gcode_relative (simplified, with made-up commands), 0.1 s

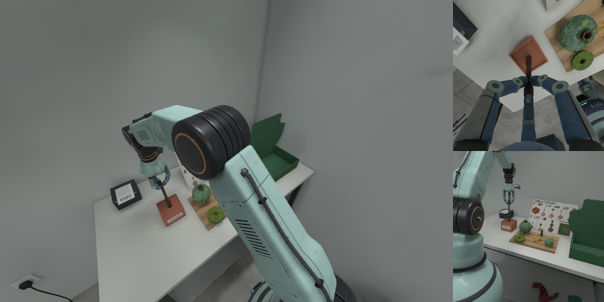R 547 151 238, 1 0 -100, -90 -44 -1, 5, tips 0 -10 146, 9 5 146, -9 6 146. Base. Camera 42 160 746, 64 -45 -62, -57 -82 0

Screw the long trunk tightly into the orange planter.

G91 G1 X-0.4 Y-0.5 Z-2.0 A-0.1 B0.3 C0.5 S0.0
M100 (thumb) 0.0 -9.5 5.5
M100 (index) 12.5 6.5 9.0
M100 (middle) -11.5 7.5 8.5
